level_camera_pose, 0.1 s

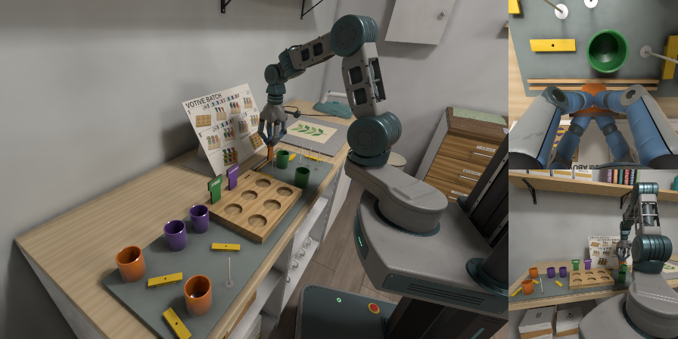R 91 420 925, 0 100 0, -98 0 -22, 8, tips 0 -13 158, 14 0 157, 0 14 158, -15 0 158. Camera 520, 2 52 86, 100 -5 0
R523605481500600500402500478008t500500500i500500500m500500500r500500500

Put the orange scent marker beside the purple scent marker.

R523601481500600500402500478000t500511494i486500492m500484491r517500491
